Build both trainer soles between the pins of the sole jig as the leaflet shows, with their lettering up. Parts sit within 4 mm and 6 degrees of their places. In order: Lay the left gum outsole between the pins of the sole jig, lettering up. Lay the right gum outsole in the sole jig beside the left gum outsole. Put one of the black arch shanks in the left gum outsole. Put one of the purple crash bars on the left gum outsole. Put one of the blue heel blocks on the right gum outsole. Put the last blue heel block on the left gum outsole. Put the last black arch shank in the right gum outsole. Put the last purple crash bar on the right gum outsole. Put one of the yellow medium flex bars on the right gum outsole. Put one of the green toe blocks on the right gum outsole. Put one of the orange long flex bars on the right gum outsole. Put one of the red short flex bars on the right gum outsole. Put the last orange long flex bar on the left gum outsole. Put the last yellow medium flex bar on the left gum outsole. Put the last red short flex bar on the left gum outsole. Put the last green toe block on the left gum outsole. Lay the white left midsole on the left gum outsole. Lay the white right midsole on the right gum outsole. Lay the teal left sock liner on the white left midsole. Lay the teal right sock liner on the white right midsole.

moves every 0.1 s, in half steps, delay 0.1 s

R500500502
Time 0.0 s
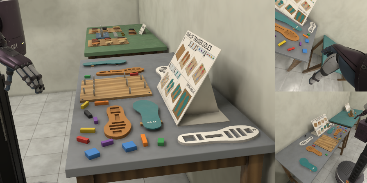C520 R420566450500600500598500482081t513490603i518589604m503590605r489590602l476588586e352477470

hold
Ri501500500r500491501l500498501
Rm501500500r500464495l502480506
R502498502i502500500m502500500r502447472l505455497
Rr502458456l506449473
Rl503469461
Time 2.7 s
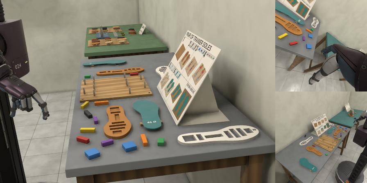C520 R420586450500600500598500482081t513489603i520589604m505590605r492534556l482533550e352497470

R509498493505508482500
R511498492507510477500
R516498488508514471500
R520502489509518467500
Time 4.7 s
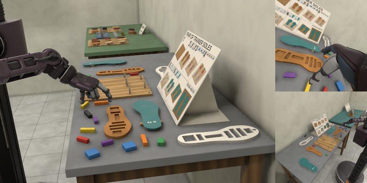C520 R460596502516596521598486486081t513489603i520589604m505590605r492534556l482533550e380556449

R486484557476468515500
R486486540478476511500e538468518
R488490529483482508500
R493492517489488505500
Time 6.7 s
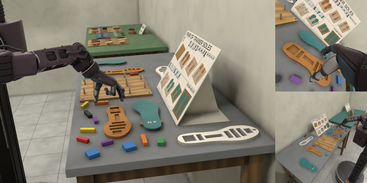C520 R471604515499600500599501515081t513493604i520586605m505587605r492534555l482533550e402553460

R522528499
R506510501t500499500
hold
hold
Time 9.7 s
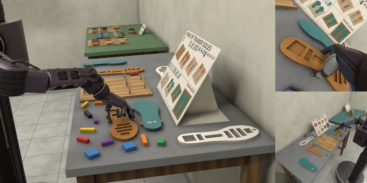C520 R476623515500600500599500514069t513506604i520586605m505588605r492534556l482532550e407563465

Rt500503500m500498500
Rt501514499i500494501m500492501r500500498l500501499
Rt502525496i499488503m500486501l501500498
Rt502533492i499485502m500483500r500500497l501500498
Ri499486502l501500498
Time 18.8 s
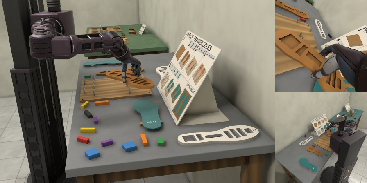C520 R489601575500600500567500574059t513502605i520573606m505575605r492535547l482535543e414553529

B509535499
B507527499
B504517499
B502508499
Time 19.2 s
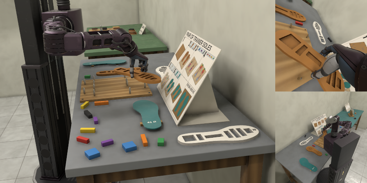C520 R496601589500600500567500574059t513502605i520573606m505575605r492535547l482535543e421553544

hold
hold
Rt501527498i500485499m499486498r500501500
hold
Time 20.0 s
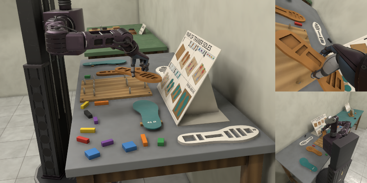C520 R496601590500600500567500574059t513502605i520573606m505575605r492536547l482535543e422553545

R466494540500474500500
R444492563500458500500
R430492579500446500500
R421496587500440500500
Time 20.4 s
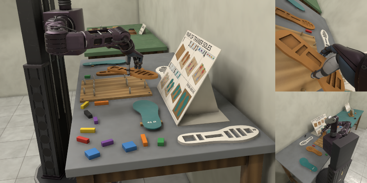C520 R488600600500600500549500587059t513502605i520573606m505575605r492536547l482535543e422553545

R418502591500436500500
R418510591500436500500e537500511
R423516586500440500500
R444522565502456502500
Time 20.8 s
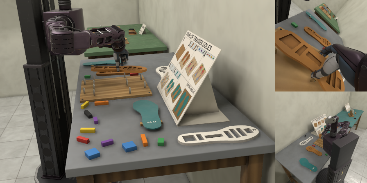C520 R471602618501600499505501600059t513502605i520573606m505575605r492536547l482535543e427554547

R464526541502472502500
R483516520500486500500
R493506507500496500500
hold
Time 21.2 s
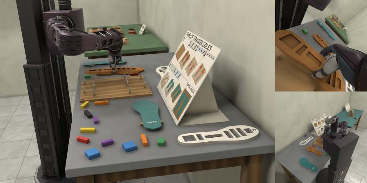C520 R464606626500600500486500599059t513502605i520573606m505575605r492536547l482535543e433556549

R500498502
hold
hold
hold
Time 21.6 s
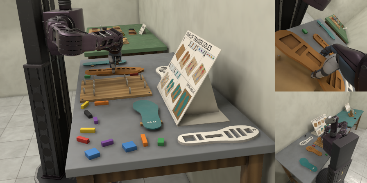C520 R464606626500600500487500599059t513502605i520573606m505575605r492536547l482535543e433556549

hold
R497516508499498496500
R494530513499496492500
R496530512
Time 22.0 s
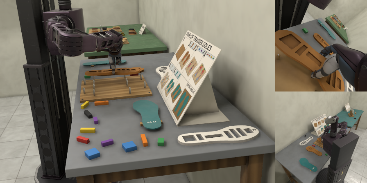C520 R464608627502600500486501599059t513502605i520573606m505574605r492536547l482535543e433557549

R499522504
R500520502500500498500
R498520502
R498520502
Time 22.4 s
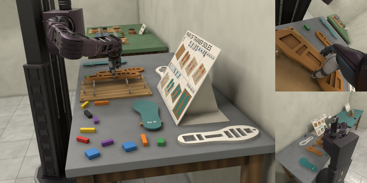C520 R464614627504600500485501599059t513502605i520573606m505574605r492536547l482535543e434560550

R500520502
R500520502
R500520502
R500512502
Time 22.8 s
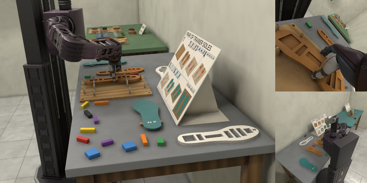C520 R464618627504600500485501599061t513500605i520573606m505575605r492536547l482535543e434562550

hold
hold
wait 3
Rt501515501i499492500m500493499
Rt500501500i500499500m500499500
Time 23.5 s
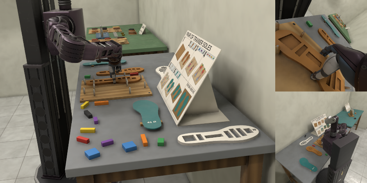C520 R464619627504600500485501599065t513498605i520574606m505576605r492536547l482535543e434563550

Rt500498500i500502500m500502500
Rt500497500i500504500m500503500
Rt500494499i500511500m500510500r500500501l500500501
Rt500494499r500499504l500499503
Rt500498500m500506500r500499503l500499502
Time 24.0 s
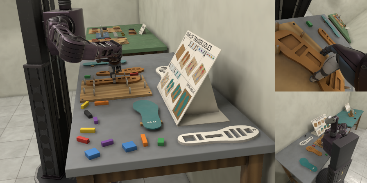C520 R464619627504600500485501599079t513493604i520584606m505584606r492536548l482535544e434563550

Rm500501500r500499505l500499504
R500496502r500499504
R500490502r500499504l501499503
R499470504t500499500i500501500m500501500r500500502l501499502
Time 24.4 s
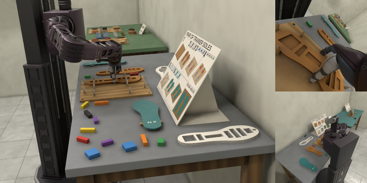C520 R464619627504600500485501599081t513492604i520586605m505587606r492534554l482533548e434563550

R499444506l500500501
R503436535502500502500l500500501e529470510
R511444578e575472537
R516462613499500504500e611480569
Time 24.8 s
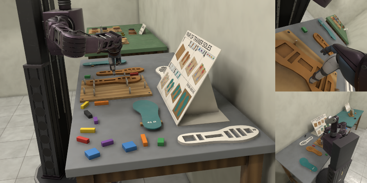C520 R464608632504600501485500599081t513491604i520587605m505588606r492534555l482533550e436558551

R516480630
R517496634500502502500
R515506634500502502500
R512516615502500502500
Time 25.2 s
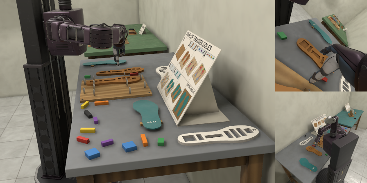C520 R468604659501600499485501599081t513491604i520587605m505588606r492534555l482533550e461556569

R508526582502500502500
R505524547
R501514518e508504515
R499504504
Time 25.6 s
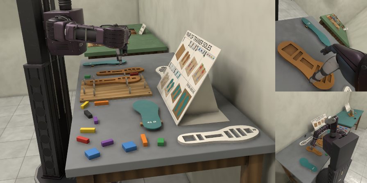C520 R470609674499600499485500599081t513491604i520587605m505588606r492534555l482533550e472559586

hold
hold
R500514502
R500530500
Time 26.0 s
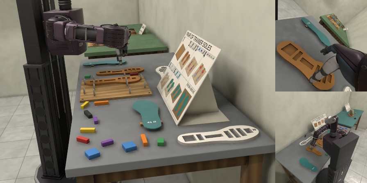C520 R470609674500600500485500599081t513491604i520587605m505588606r492534555l482533550e472559586

R500546500
R500556500
R500550502
R500536502
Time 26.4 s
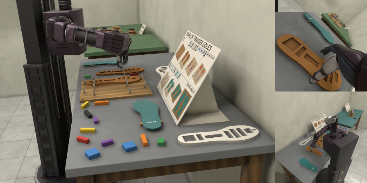C520 R470619674500600500485500599081t513491604i520587605m505588606r492534555l482533550e471565586

R498518502
hold
hold
Rt500507501i500495501m500495500
Ri500495500
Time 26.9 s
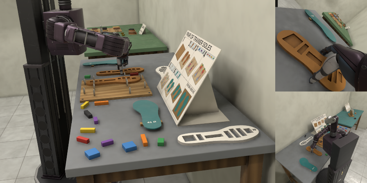C520 R470623674500600500486500599081t513491604i520587605m505588605r492534555l482533550e471568586

Rt500506500i500496500
Rt500499500i500497500m500495500
Ri500496500m500495500
Ri500496500m500494500
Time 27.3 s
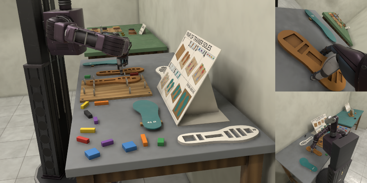C520 R470623674500600500485500599073t513497604i520581606m505584605r492534555l482533550e471568586

Ri500496500m500494501
Ri500501500m500494501
Rm500495500
R500502500m500495500
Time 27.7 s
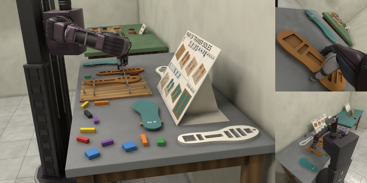C520 R470623674500600500485500599071t513495605i520578606m505578605r492534555l482533550e471568586

Rm501500500
Rt500508501i499496500m500496500l500500499
Rt500519502i499491501m500491500r500500498l500500498
Rt501530500i499486500m500485498l501500498
Rt501530499i499486500m500484498r500500498l501501498
Rt501529499i499485500m500483498r500500498l501501498
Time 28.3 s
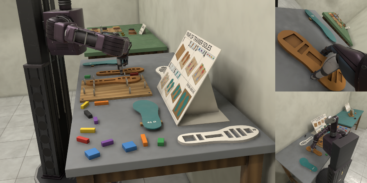C520 R470623674500600500485500599063t513501606i520576606m505576605r492534553l482533548e471568586

Rt501529498r500500498
Rr500500498l500500498
Rr500500498l500500498
R500498502
R500478502r500500498l500500498
R500452500
R499422492
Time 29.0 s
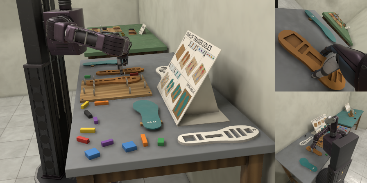C520 R470621674500600500485500599060t513503606i519574606m506575605r492534550l482533544e471567586

R499404478i500486499r500501498l500501499
R498420441e470444439
R497448407e444462411
R496472386e424482400
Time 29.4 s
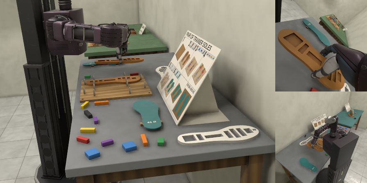C520 R470604668500600500485500599059t513503606i520574606m506574605r492535548l482534543e468556579

R497484380r499501499l500501500
R497488378
R497492380
R499500381
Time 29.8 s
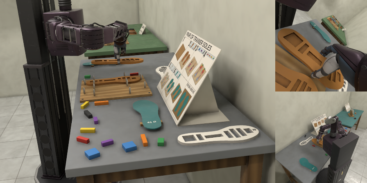C520 R470599642500600500486500599059t513503606i520574606m506574605r491536547l482535543e450554559

R499506379e399498447
R497510378
R498512376498502500500
R499516381
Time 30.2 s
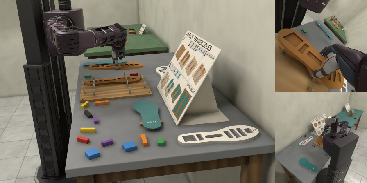C520 R469600616500600501485499599059t513503606i520574606m506574605r491536547l482535543e428555547

R498520389
R498530419
R498536455
R501526482
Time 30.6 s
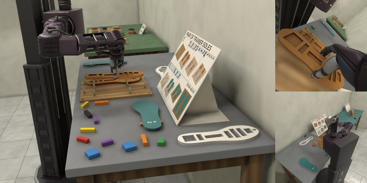C520 R469604594500600501486499599059t513503606i520574606m506574605r491536547l482535543e415556544

R501510496
hold
hold
hold
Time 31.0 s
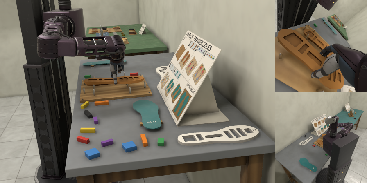C520 R469608591500600500486500599059t513503606i520574606m506574605r491536547l482535543e414557544

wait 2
R498508500501500494500
R498516500503500490500
R498518500503500492500
R500518502
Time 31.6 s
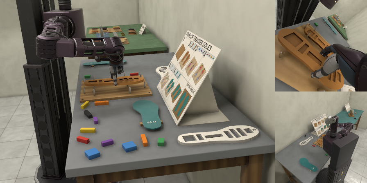C520 R469610591504600501486500599059t513503606i520574606m506574605r491536547l482535543e413557544

R500520502t502527498
R500520502
R500520502
R500520502
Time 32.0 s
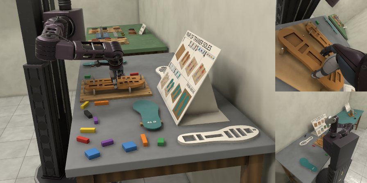C520 R469614591505600502486499599059t513503606i520574606m506574605r491536547l482535543e413559544

R500520502
R500518502
R500512502
hold
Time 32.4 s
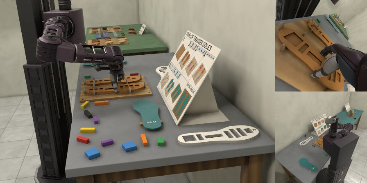C520 R469619591505600502486499599059t514502606i520574606m506574605r491536547l482535543e413560544

hold
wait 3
Rt501514500i499494500m499493499
Rt501500500i500499500m500499500
Rt500498500i500502500m500502500
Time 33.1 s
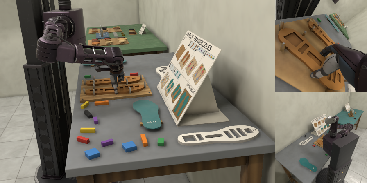C520 R469620591505600501486499599060t514502606i520574606m505574605r491536547l482535543e413560544

Rt500497500i500504500m500504500
Rt499494499i500511500m500512500r500500501l500500501
Rt499492498i500510499m500512499r500498505l500498504
Rt499493498m500507499r500499504l500499503
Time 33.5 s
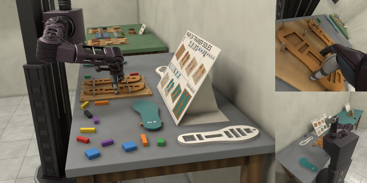C520 R469619591505600502486499599076t514495605i520584606m506583606r491536547l481535543e413560544

Rt499498500r500498503l501499504
R500496502m500499500r500500504l500500502
R500488502i500503499
R500476502l500500501
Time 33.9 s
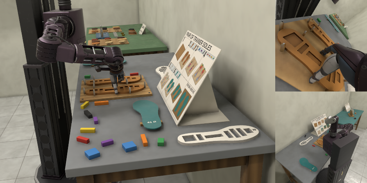C520 R469619591505600502486499599081t513492604i520583606m506587605r491534553l481534548e413560544

R500462502498500500500r500500502
R500450502l501500501e492480497
R500444502e492476497
R499454504
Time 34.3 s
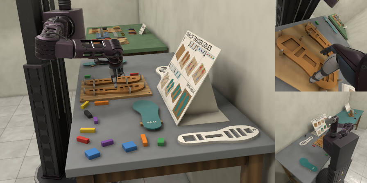C520 R469610591505600501486500599081t513492604i520584606m506587605r491534555l482534549e412557544

R499478504l500499501
hold
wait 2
Ri499503499m499495500
Rt500499500i497504499m498474495
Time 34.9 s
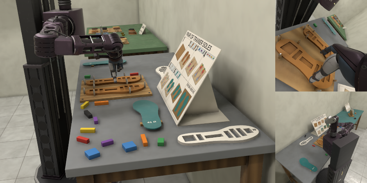C520 R469606591505600501486500599081t513492604i520584606m506587605r491534556l482533550e412555544

Rt500498499i495504498m499456477
Rt500498499i494503498m500460462
Ri496502499
hold
